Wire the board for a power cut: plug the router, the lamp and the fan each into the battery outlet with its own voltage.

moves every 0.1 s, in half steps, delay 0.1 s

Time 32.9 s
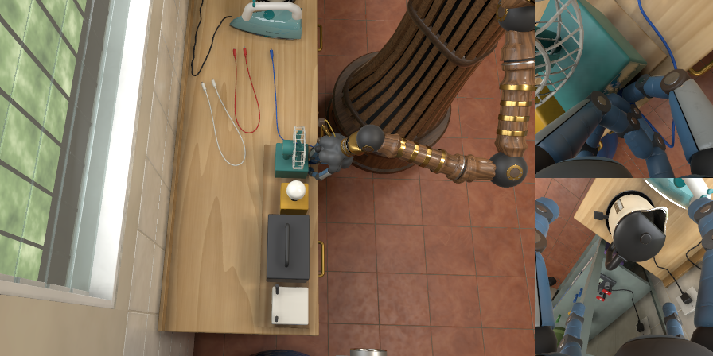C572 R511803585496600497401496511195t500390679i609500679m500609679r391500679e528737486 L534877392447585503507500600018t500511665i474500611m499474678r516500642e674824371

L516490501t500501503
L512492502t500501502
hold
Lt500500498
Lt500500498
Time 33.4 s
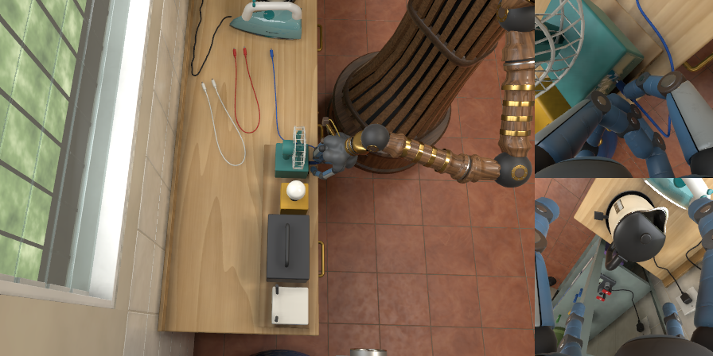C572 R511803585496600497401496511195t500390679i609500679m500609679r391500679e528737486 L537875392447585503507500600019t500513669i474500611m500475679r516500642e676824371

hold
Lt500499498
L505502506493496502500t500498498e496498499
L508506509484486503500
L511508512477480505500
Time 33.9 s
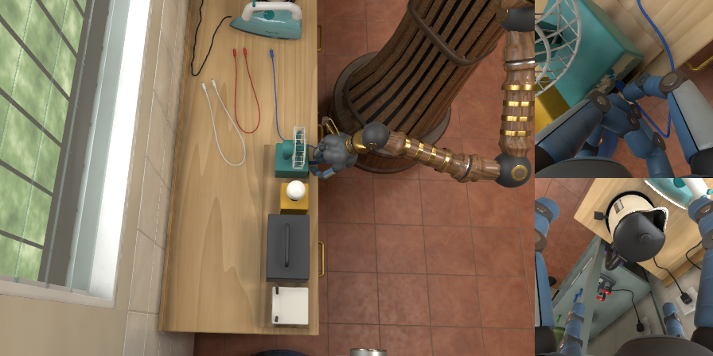C572 R511803585496600497401496511195t500390679i609500679m500609679r391500679e528737486 L537875392446584499504504600017t500512666i474500611m500475679r516500642e677824370

L512508514475478507500
L512508514474478509500
L510508514474478509500
L507508511479482506500
L505508506489490503500t500501501
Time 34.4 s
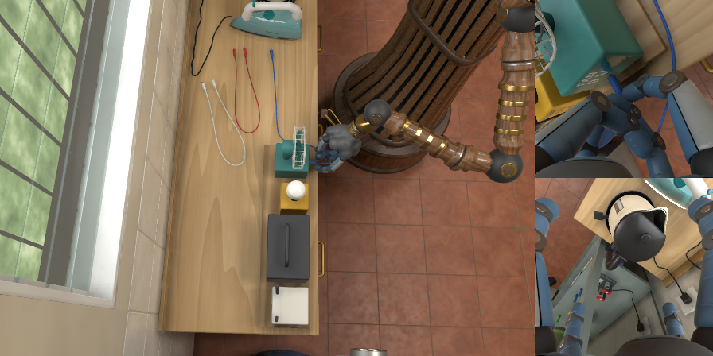C572 R511803585496600497401496511195t500390679i609500679m500609679r391500679e529737486 L540878394444577470484525596017t500511665i474500611m500475679r516500642e676834377

L501506503
hold
Lt500500501
Lt500501501
L501498503t500501501
Lt500494504m500506500
hold
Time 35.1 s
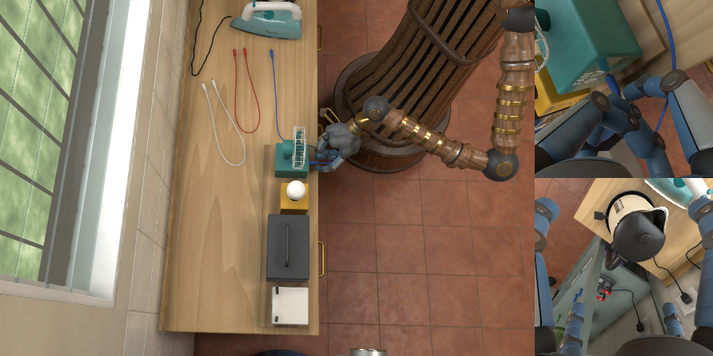C572 R511803585496600497401496511195t500390679i609500679m500609679r391500679e529737486 L540879394444576466481528594018t500512667i474500611m500475679r516500642e675836379

Lt500494503m500506500
Lt500493501m500506500
Lt500495500m500506500
Lt500494497m500506500
Lt500498498m500506499
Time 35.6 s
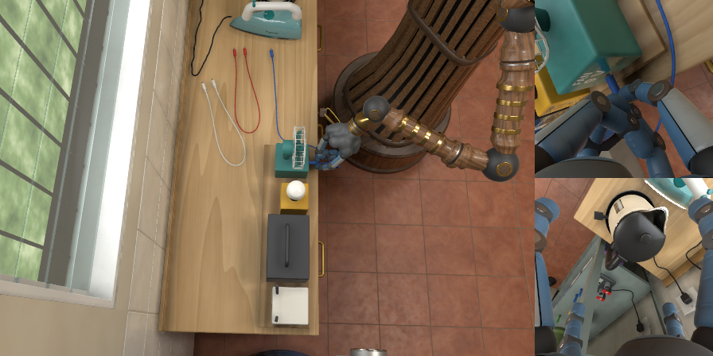C572 R511803585496600497401496511195t500390679i609500679m500609679r391500679e529737486 L540879394444576466481528594002t500503673i474500611m500482680r516500642e675836379

Lt500500499m500508497
Lt500502500m500508497
Lt500502500
Lt500501499
Lt500498498
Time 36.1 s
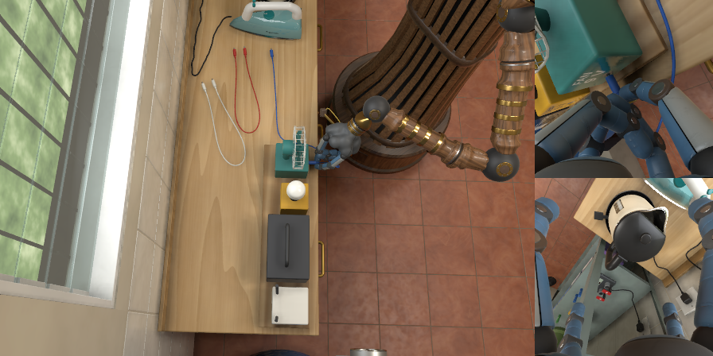C572 R511803585496600497401496511195t500390679i609500679m500609679r391500679e529737486 L540879394444576466481528594001t500505672i474500611m500484681r516500642e675836379

hold
hold
L500498500e493494496
L498498499e491492495
L494498498
L492498499
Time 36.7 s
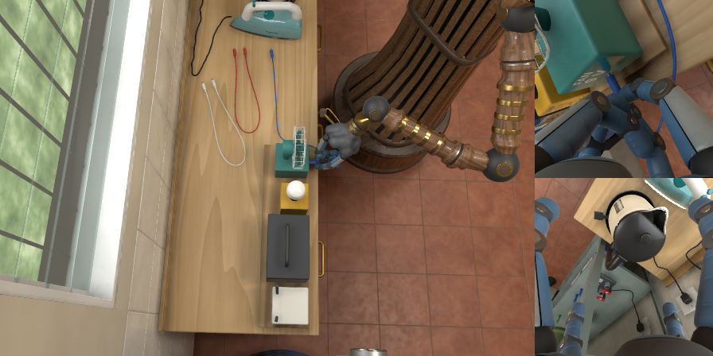C572 R511803585496600497401496511195t500390679i609500679m500609679r391500679e529737486 L540879393444576466481528594001t500505672i474500611m499485680r516500642e675835378

L491498501t500489493
L489498503t500485490
Lt500484488
Lt500486489
L495494496t500490492
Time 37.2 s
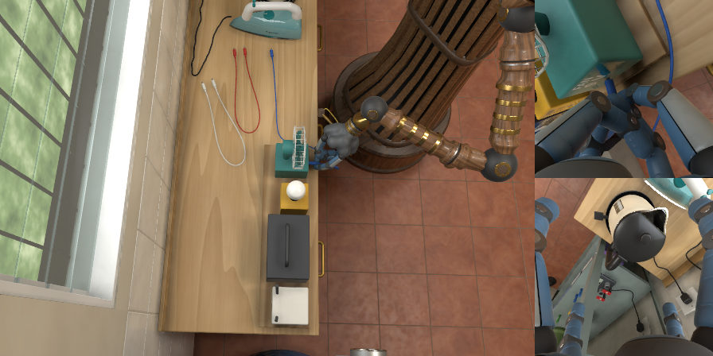C572 R511803585496600497401496511195t500390679i609500679m500609679r391500679e529737486 L539879394445576467481528594000t500497667i474500611m497483681r516500642e673836378

Lt500493495
hold
L496496501
L494502505
L493504508
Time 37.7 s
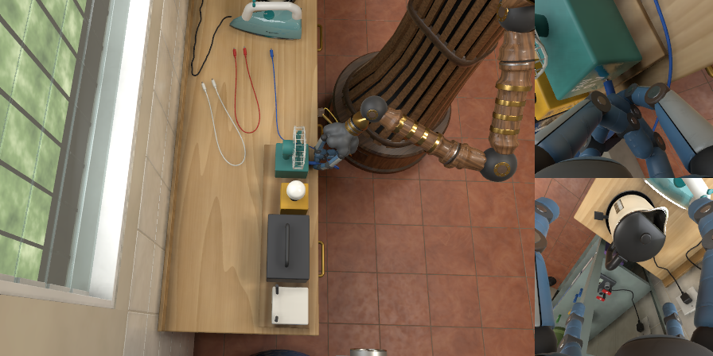C572 R511803585496600497401496511195t500390679i609500679m500609679r391500679e529737486 L538880394444576467481527594000t500495666i474500611m497483682r516500642e673836379

L495506509t500506502
L498504508t500509504
Lt500509504
Lt500505501
Lt500499500
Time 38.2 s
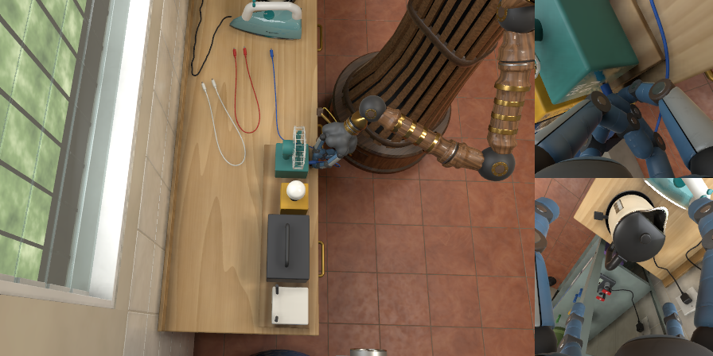C572 R510803585496600497401496511195t500390679i609500679m500609679r391500679e528737486 L538881395444576466481528594000t500503669i474500611m497486680r516500642e673837380

Lt500502500m500497500
Lt500510503m500495500
Lt500510503m500494501
Lt500509503m501495501
Lt500504500m502498501
Lt500501499m503502500
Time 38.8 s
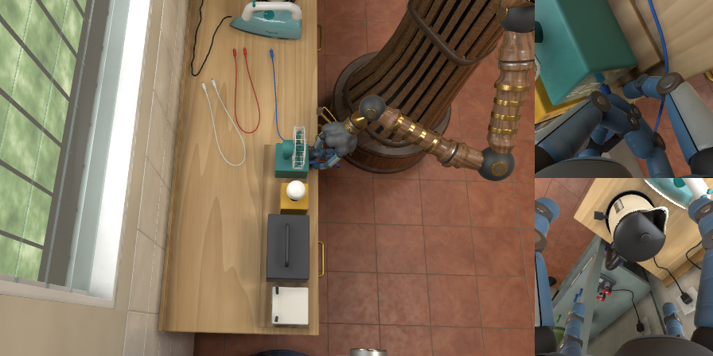C572 R511803585496600497401496511195t500390679i609500679m500609679r391500679e528737486 L537881396444576466481528594013t500513672i474500611m496480681r516500642e672837380

Lt500499498m503506499
hold
Lm501507499
Lt500501501m500508497
Lt500500499m500509496
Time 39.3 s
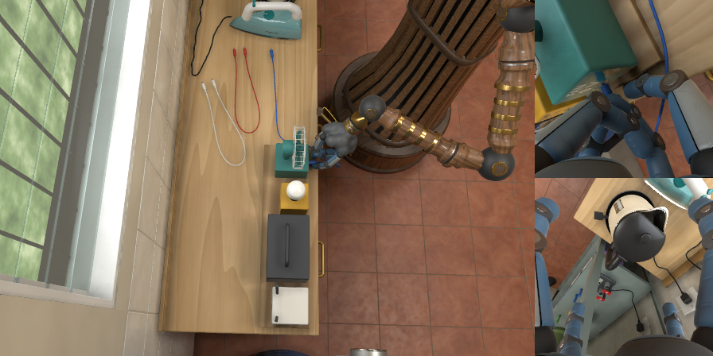C572 R511803585496600497401496511195t500390679i609500679m500609679r391500679e528737486 L538881395444576466481528594012t500513670i474500611m498482682r516500642e673837380

Lm500506496
Lm500502498
Lt500500498m502498499
Lt500499498m503496500
L502496494t500499498m504495501
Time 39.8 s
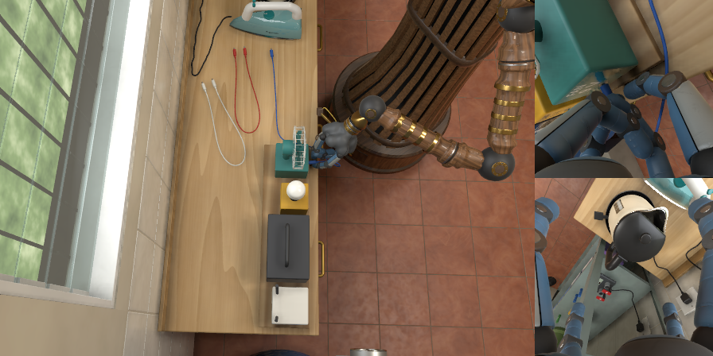C572 R511803585496600497401496511195t500390679i609500679m500609679r391500679e528737486 L537881396444576467481528594009t500513668i474500611m496485680r516500642e673837380

L502496486t500498498
L509496484m503499502e507490492
L516494488m500501500e511488491
L516490495m500501499
L511486499m500500499
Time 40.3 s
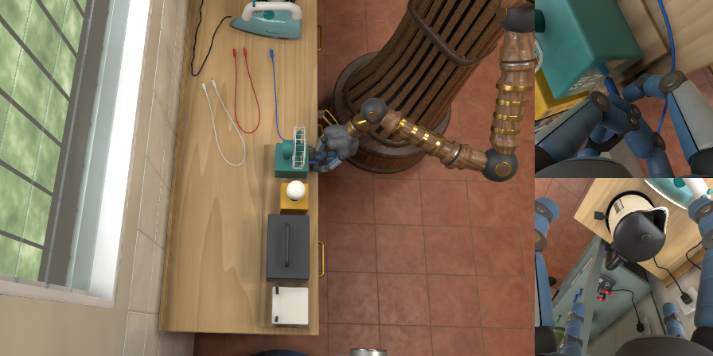C572 R511803585496600497401496511195t500390679i609500679m500609679r391500679e528737486 L539880393444576466481528594011t500511666i474500611m500480681r516500642e675836378

L506488502m500499499
Lt500501501
L501496503
hold
Lt500500501
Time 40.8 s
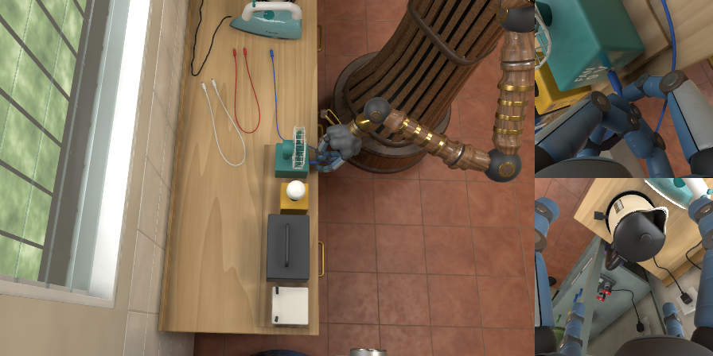C572 R511803585496600497401496511195t500390679i609500679m500609679r391500679e529737486 L541878392444576466481528594011t500512666i474500611m500481679r516500642e676835378

hold
Lt500496501m500505499
Lt500496501
Lt500497502
Lt500500503
Lt500501503
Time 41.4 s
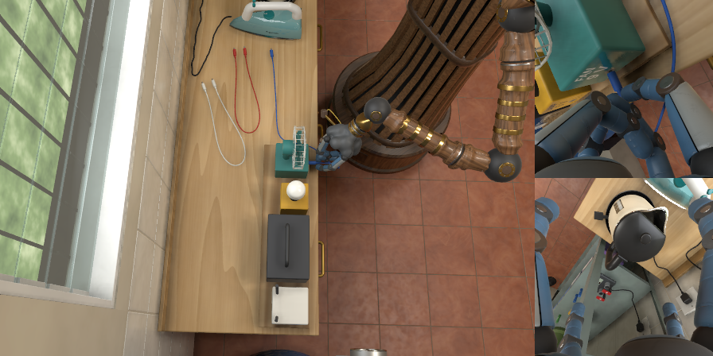C572 R511803585496600497401496511195t500390679i609500679m500609679r391500679e529737486 L541878392444576466481528594003t500508669i474500611m500485679r516500642e676835378

Lt500501501
Lt500499498
Lt500500499
Lt500500499
Lt500499498
hold
Lt500499498
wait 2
L497498501
L494500500
L491500501t500498498
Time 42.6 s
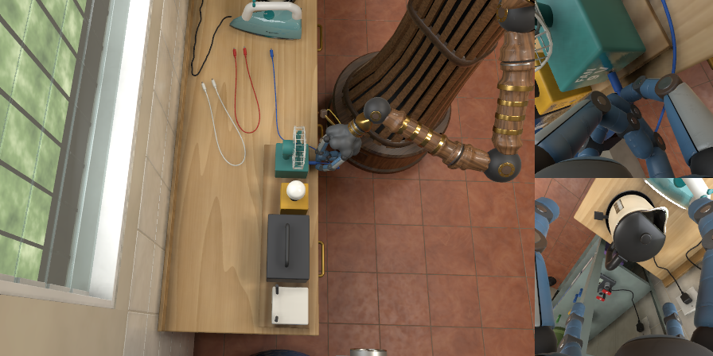C572 R511803585496600497401496511195t500390679i609500679m500609679r391500679e529737486 L540878392444576466481528594003t500508667i474500611m500485678r516500642e676835378

L491498503t500500498
L489498503t500501499m501500501
L487498502t500502499
Lm502502500
L491496501t500504503m502503499
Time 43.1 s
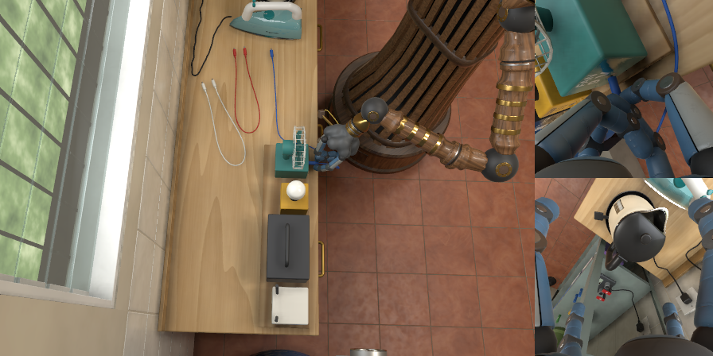C572 R511803585496600497401496511195t500390679i609500679m500609679r391500679e529737486 L539879392445576466481528594001t500505661i474500611m500484680r516500642e674835378

Lt500505506m502504498
Lt500506509m503505497
hold
hold
hold
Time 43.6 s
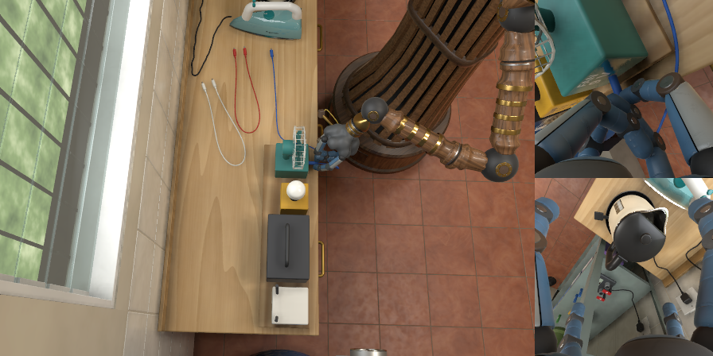C572 R511803585496600497401496511195t500390679i609500679m500609679r391500679e529737486 L538878392444576466481528594001t500506665i474500611m500485679r516500642e674835378

hold
hold
L500498500
L508498501
L516498501
L525494502t500498498m497498501e518492495
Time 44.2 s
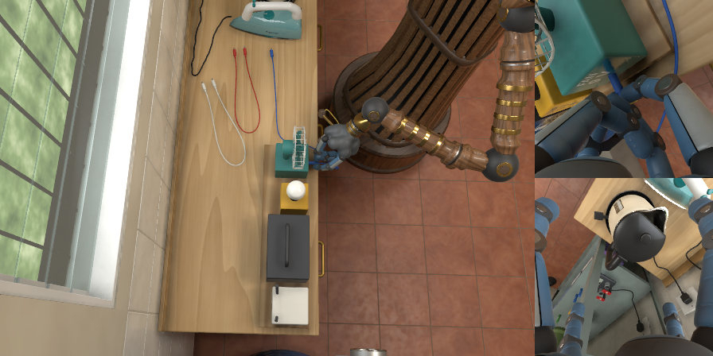C572 R511803585496600497401496511195t500390679i609500679m500609679r391500679e529737486 L539878392444576466481528594003t500509668i474500611m502486679r516500642e675836378

L529482503m494496501
L527472502
L518474508502508501500m499499500
L510480514503518499500m502501500
L507480525504526499500e520462477
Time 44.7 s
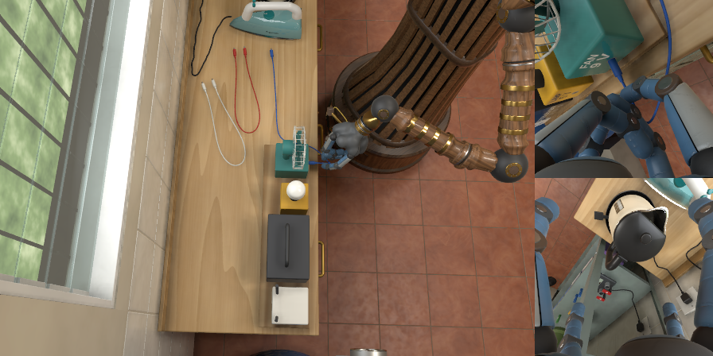C572 R511803585496600497401496511195t500390679i609500679m500609679r391500679e528737486 L545874393443576468483527595004t500507666i474500611m497484679r516500642e681833377

L505476537508534501500t500500501m502501500e521454473
L506472548508536501500e517452472
L506472554508536501500
L503474556506534500500t500500501
L502476553507532498500t500501501
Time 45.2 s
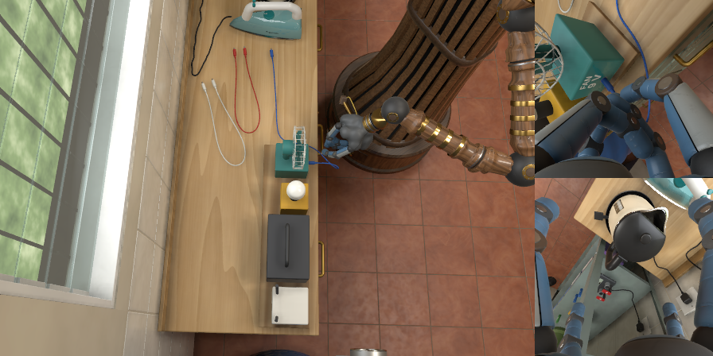C572 R511803585496600497401496511195t500390679i609500679m500609679r391500679e529737486 L546868404437577490512522597003t500507667i474500611m500485679r516500642e686822371

L501480544507526498500
L500486534504518499500t500501502e488472486
L500492521502510501500
Lt500501502
Lt500501502
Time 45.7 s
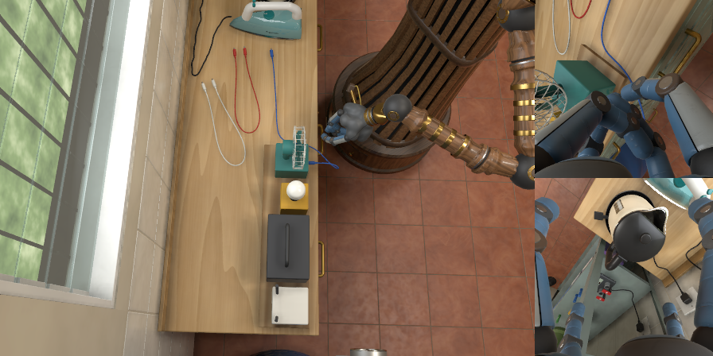C572 R511803585496600497401496511195t500390679i609500679m500609679r391500679e529737486 L546864415437578506531518593004t500509670i474500611m500485679r516500642e685815367

Lt500501502
L501498504500502500500t500497494i514500534m500509487r485500519
L499494516503508499500t500504494i578500574m500502488r415500545
L497490530505514497500t500510495i658500553m500493491r343500513
L492484546504522499500t500507493i661500519m502492491
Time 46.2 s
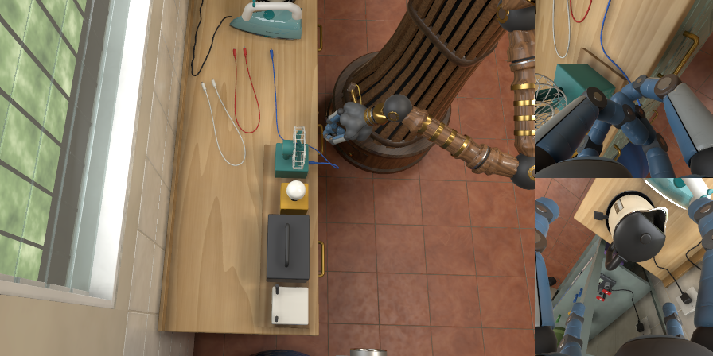C572 R511803585496600497401496511195t500390679i609500679m500609679r391500679e528737486 L546863416438578508534517592008t500514671i484500638m498486673r499500662e684814366

L488480557504526499500i605500474m500493494e459468483
L485480562505528497500t500503498r476500483
L479482567505528497500r492500493
L478486564505524497500t500502500r495500496
L477488558505522497500t500501499e441484494
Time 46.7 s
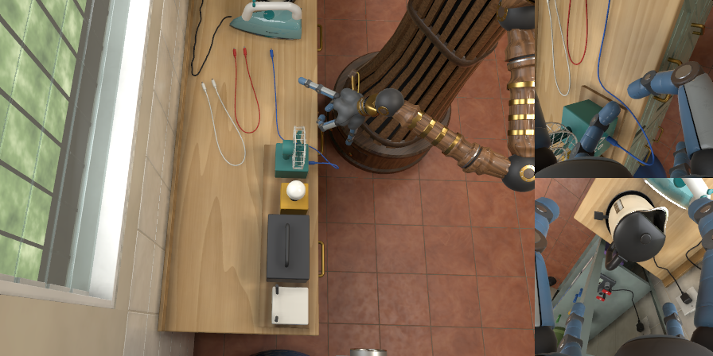C572 R511803585496600497401496511195t500390679i609500679m500609679r391500679e529737486 L542859431443578526555513583022t500521663i646500658m500479663r357500660e673806362

L479490546503518499500e447484496
L485492535502512501500e461488498
L492496518502506501500e479494500
Le493502502
hold
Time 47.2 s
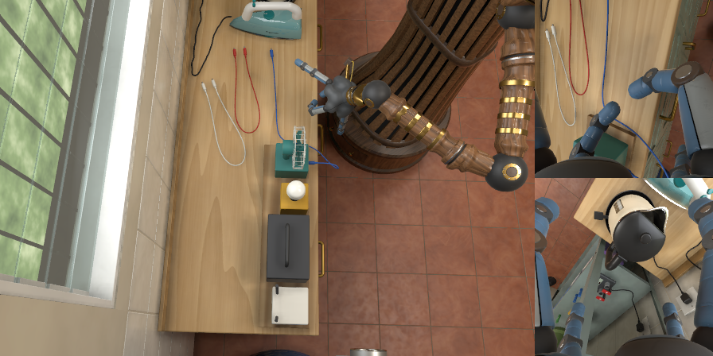C572 R510803585496600497401496511195t500390679i609500679m500609679r391500679e529737486 L538857442449578535566510575023t500522662i646500658m500479663r354500657e661803361

hold
Li504500496r496500496
Li498500501r503500503
Li488500510
Lr504500504
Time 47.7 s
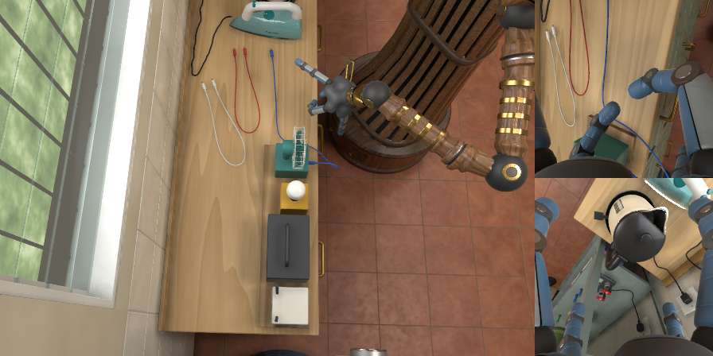C572 R511803585496600497401496511195t500390679i609500679m500609679r391500679e528737486 L538857442449578535566510574023t500521662i646500658m500479663r353500656e661803361

Li488500509r500500499
Li487500508r498500498
Li487500508r501500501
Li487500507r506500504
Li487500507r504500503
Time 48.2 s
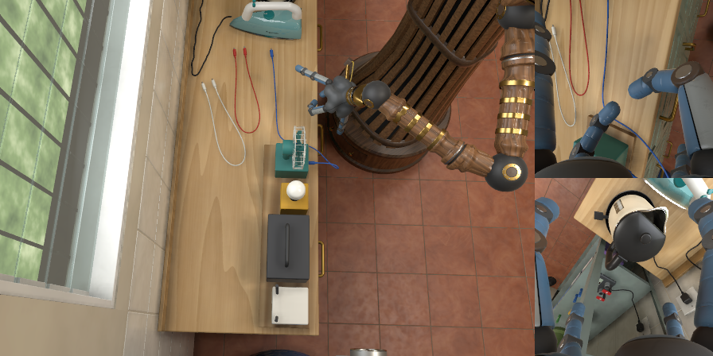C572 R511803585496600497401496511195t500390679i609500679m500609679r391500679e528737486 L538857442449578535566510574023t500521662i620500676m500479663r355500658e661804361

Li486500506
Li486500505r504500503
Li486500505r505500503
Li485500504r496500496
Li485500504r505500503
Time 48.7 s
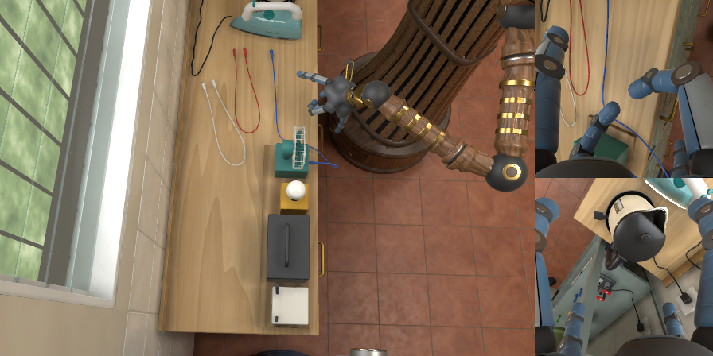C572 R511803585496600497401496511195t500390679i609500679m500609679r391500679e528737486 L538857442449578535566510574023t500521662i599500686m500479663r363500664e661804361

Li485500503r513500508
Li485500502r513500508
Li485500502r513500507
Li485500501r513500507
Li485500501r513500506
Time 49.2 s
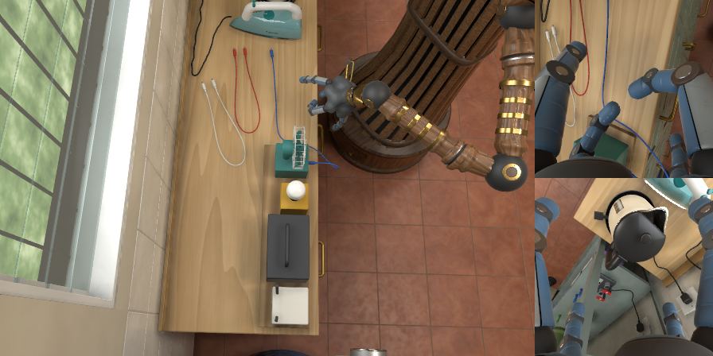C572 R511803585496600497401496511195t500390679i609500679m500609679r391500679e528737486 L538857442449578535566510574023t500521662i575500691m500479663r375500671e661804361

Li485500500r514500506
Li485500499r514500505
Li485500499r514500505
Li485500498r514500504
Li485500498r514500503
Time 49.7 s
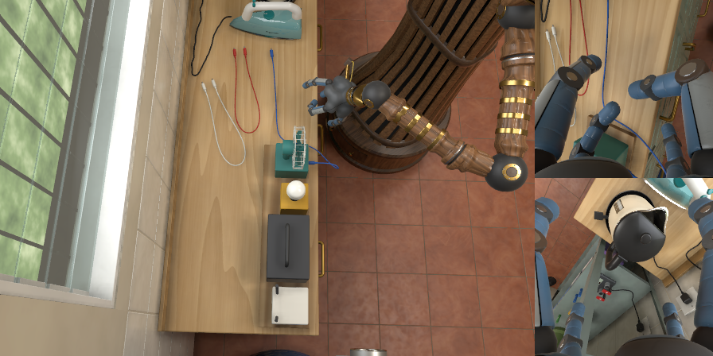C572 R511803585496600497401496511195t500390679i609500679m500609679r391500679e528737486 L538857442449578535566510574023t500521662i552500691m500479663r396500680e661804361

Li485500497r514500503
L501500504500502500500i486500496r514500502
L493502517500504500500i486500496r514500502
L483504528501508498500i486500495r514500501
L472508542501512498500i486500495r514500501
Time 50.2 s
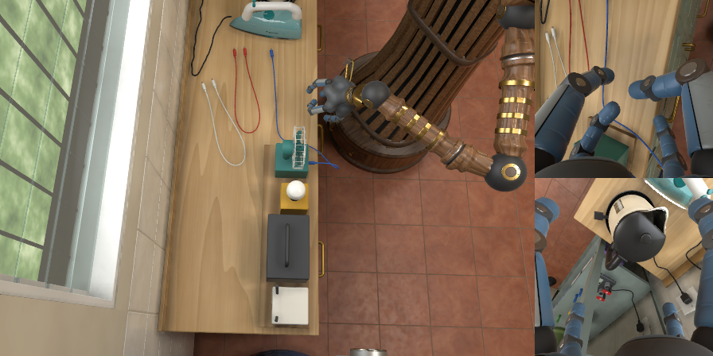C572 R511803585496600497401496511195t500390679i609500679m500609679r391500679e528737486 L537857444449578536567510574023t500521662i529500686m500479663r418500684e660804362

L464512547503514499500i486500494r514500500e436502511
L462512553503514499500i487500494r514500499e433504514
L464508554503514499500i487500493r514500499e432502516
L467508552503516499500i487500493r514500498
L467508550501516498500i488500492r514500498
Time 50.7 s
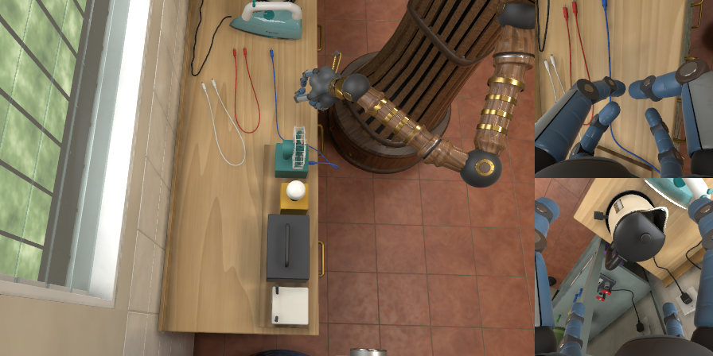C572 R510803585496600497401496511195t500390679i609500679m500609679r391500679e529737486 L528861457456578544576507564023t500521662i508500677m500479663r440500684e643804365

L467508552501516498500i488500492r514500497
L466508554503516499500i489500491r514500497e435502528
L464508554503514499500i489500491r513500496e437500528
L465510552503514499500i489500491r513500496e437504533
L467512552501516498500i490500490r513500495
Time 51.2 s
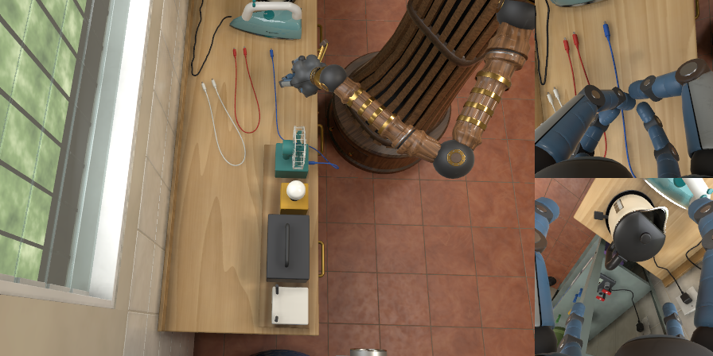C572 R510803585496600497401496511195t500390679i609500679m500609679r391500679e528737486 L518863471465578551585504552023t500521662i490500664m500479663r461500680e625804371

L467514550501516498500i492500491r513500495
L465516550503514499500i495500493r512500494
L465518550503512499500i496500494r512500494e445512541
L471520545500512500500i497500495r512500493e449508541
L475520538500512500500i497500495r512500493e459510537
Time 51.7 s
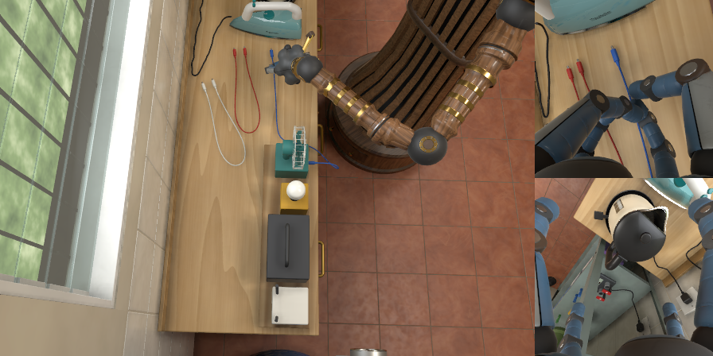C572 R510803585496600497401496511195t500390679i609500679m500609679r391500679e528737486 L508868485475578557592500539023t500521662i479500652m500479663r478500673e608807382

L482520530502510501500i498500495r512500493e469512532
L490516520500506500500i498500496r511500493e480512523
L497508510500502500500i499500496r511500493e489508513
Li498500495r511500492
Li498500495r511500492
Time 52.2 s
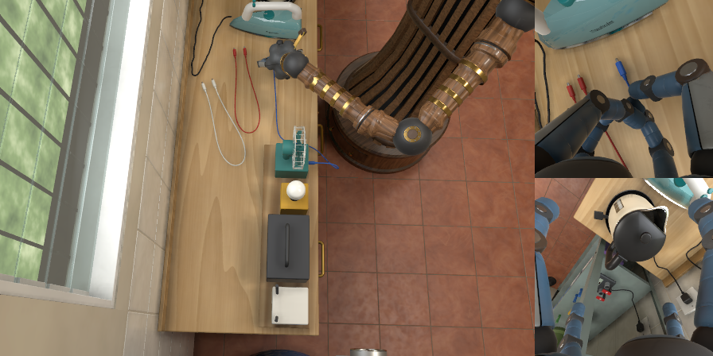C572 R510803585496600497401496511195t500390679i609500679m500609679r391500679e528737486 L503873492481578559595500532023t500521662i476500644m500479663r486500668e601809389

Li498500494r511500492
Li497500494r511500492
Li497500493r510500492
L501502504i497500493r510500492
L497510510i498500493r510500492
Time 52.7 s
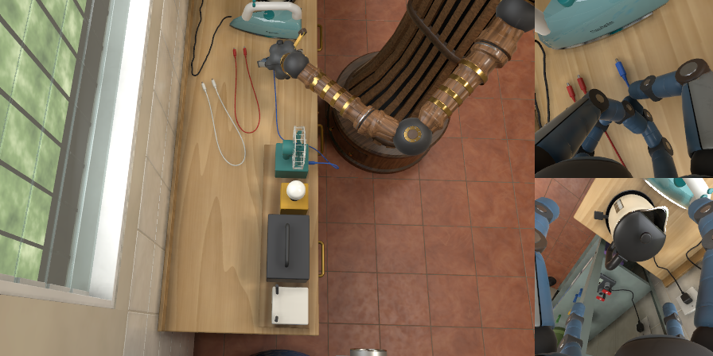C572 R510803585496600497401496511195t500390679i609500679m500609679r391500679e528737486 L503873492480578559595500532023t500521662i475500637m500479663r491500664e601809389

L495514515500502500500i498500494r510500492
L495514515i499500494r510500491
L495514515i499500494r509500491
L495514515499502502500i499500494r509500491
L495514515i500500495r508500493
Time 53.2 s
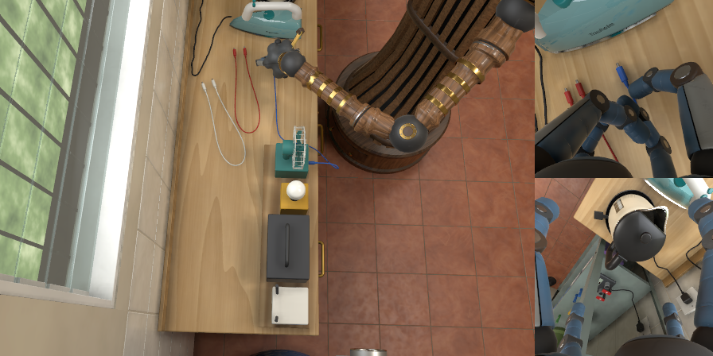C572 R510803585496600497401496511195t500390679i609500679m500609679r391500679e528737486 L502877496481578560595499531023t500522662i473500626m500479663r500500655e598811392

L495514517i500500495r508500493
L495514517i501500496r507500493
L493514515i501500496r507500493
L495518515500502500500i501500496r507500493e488506517
L499526516r507500493e490510518
